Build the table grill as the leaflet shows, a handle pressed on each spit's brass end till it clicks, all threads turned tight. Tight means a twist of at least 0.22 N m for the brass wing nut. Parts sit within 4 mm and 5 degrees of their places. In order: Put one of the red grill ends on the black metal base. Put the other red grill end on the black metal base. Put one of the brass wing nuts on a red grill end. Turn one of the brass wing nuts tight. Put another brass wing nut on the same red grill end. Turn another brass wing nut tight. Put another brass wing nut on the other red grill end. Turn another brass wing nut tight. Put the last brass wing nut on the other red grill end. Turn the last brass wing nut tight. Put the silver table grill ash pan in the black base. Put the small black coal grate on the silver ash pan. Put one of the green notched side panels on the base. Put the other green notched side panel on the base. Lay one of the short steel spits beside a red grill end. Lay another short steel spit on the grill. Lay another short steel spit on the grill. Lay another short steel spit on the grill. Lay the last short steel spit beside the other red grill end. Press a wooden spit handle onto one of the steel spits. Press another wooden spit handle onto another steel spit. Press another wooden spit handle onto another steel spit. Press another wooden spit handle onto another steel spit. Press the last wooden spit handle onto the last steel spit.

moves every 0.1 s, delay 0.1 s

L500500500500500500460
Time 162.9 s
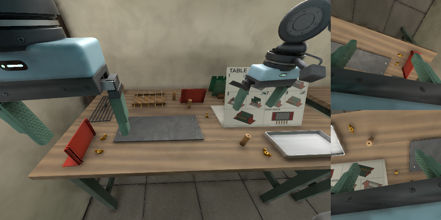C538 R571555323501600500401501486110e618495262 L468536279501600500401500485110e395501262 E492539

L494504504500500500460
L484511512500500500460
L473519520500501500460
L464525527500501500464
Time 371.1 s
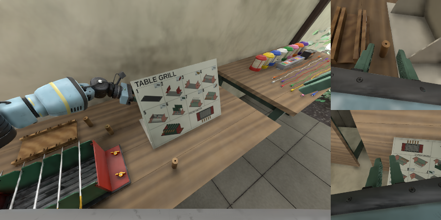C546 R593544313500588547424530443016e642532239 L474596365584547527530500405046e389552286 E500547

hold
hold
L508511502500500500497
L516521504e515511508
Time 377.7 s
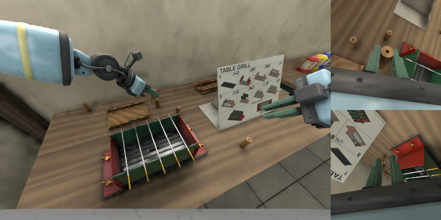C546 R569565305466586538491537408016e644539235 L492573340559574531559486421021e406494279 E500547

R455525492504458501500 L519495443481482510500e531467484
R452518495504457501500 L522499443481482508500e524482492
R449511499503457501500 L523502442481483507500e518495501
R448505503503457502500 L525502442480483506500e514504508
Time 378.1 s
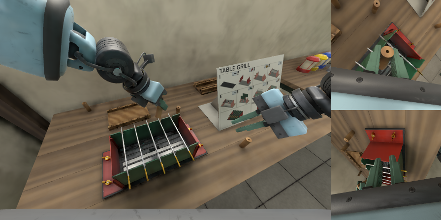C546 R549575302448584514547542422016e638540252 L500571315540589521580478444021e418484275 E500547

R449503508503457503500e464503561 L525501442479483504500e512511514
R452503513503457504500e456505561 L526501441479483502500e511517519
R457505519502458504500e449508558 L526500441479483501500e511522522
R461509524502458504500e441511554 L527502441479483500500e513529525
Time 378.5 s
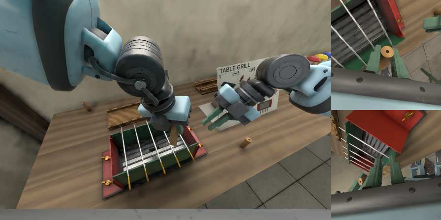C546 R528576306446582481582547467016e619543278 L511572290531595503592471473021e423490282 E500547

R467511528502460504500e437510547 L528510449477482498500e516532525
R473512530501463503500e434507539 L528520458475481497500e520528521
R480510527501469503500e441504528 L525531475476481496500e517531520
R485507520501477502500 L521542495480483495500
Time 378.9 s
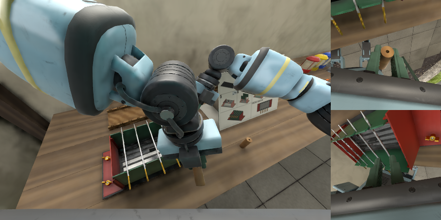C546 R514581317461579453584551517016e592546295 L522577269535591479594466510021e431503291 E500547

R492505512501487501500 L516541506484486494500
L510531508489490495500
R501500501 L505517505494495498500
R501500500500500500500 L502507502
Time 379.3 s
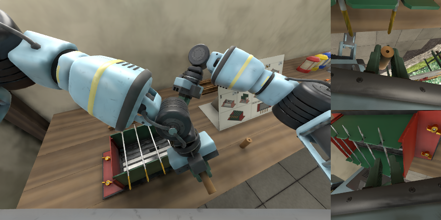C546 R511583322469579447579552531016e585547298 L528593270546583467587465534021e432517297 E500547

L500501500500499500500
L500500500
hold
hold
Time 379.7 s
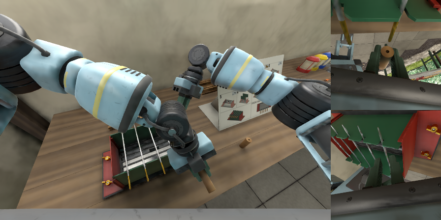C546 R511583322469579447579553531016e584547298 L529593271546583467587465535021e432517297 E500547

hold
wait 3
R495511494 L498500505
R489522488 L496500509
R488524486500500501500 L496500507
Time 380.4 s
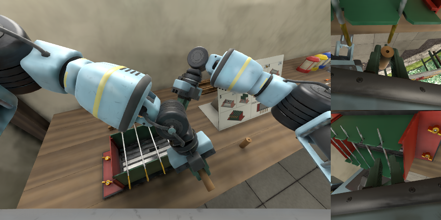C546 R509587319469579447579553531016e585550298 L528593272546583467587465535021e431518297 E500547

R491518489 L499500503
R496510493
Re500498501
hold
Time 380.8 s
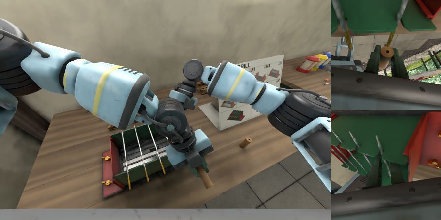C546 R507592316468579447579553531016e585552297 L527593273546583467587465535021e431518297 E500547

R500499501500500500484
R500500500
hold
hold
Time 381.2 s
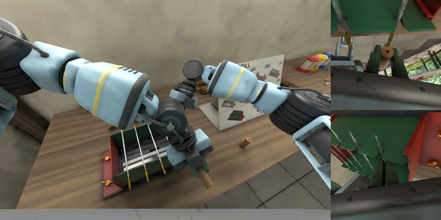C546 R507592316468579447579553531004e585552297 L527593273546583467587465535021e431518297 E500547

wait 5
R499500500
hold
hold
L499502502
L498504503
L497503504499500499500
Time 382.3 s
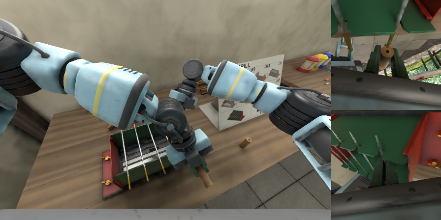C546 R506592316468579447579553531004e585552297 L527594274546583467587465535021e430519298 E500547

L497500504
L497498503
L497498503
L497498503
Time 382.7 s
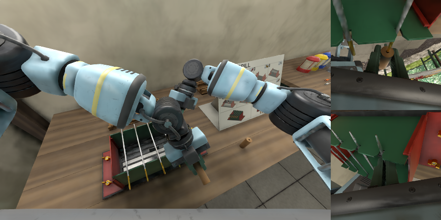C546 R506592316468579447579553531004e585552297 L526594275547582467587465535021e428520298 E500547

L497498504
L498500505
L498501505
L499501503
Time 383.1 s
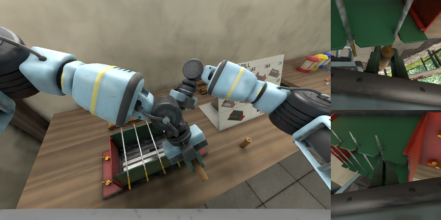C546 R506592316468579447579553531004e585552297 L525593277547582467587465535021e427521298 E500547

hold
hold
L497500507
L494499513
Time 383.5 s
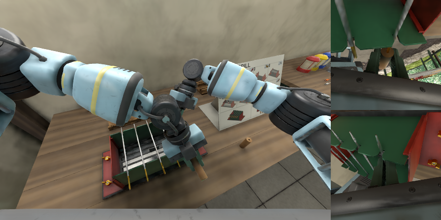C546 R506592316468579447579553531004e585552297 L525594279547582467587465535021e426521298 E500547

R500500498 L494499512
R501500496 L496500507
R501501494 L498500506
R502501493 L498500507501500501500
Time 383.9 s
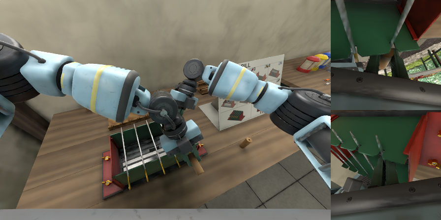C546 R507592316467579448579553531004e586552297 L523593281547582466587465535021e424523298 E500547

R502501493 L497499508
R502501492 L497499509
R501502492499498499500
R501502492
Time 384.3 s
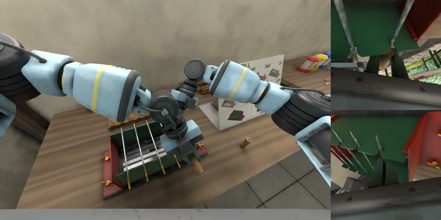C546 R507592316467579449579553531004e587552297 L523593281546582466587465534021e425523298 E500547

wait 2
R501502494 L498499506
R500502497 L499499503
R499502498 L500499501
R499501500 L501499500
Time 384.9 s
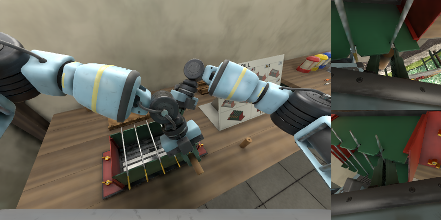C546 R507592316468579448579553531004e586552297 L523593281546582466587465535021e425523298 E500547

hold
L500500499
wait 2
L499500500
R499501500500501500500 L498500500
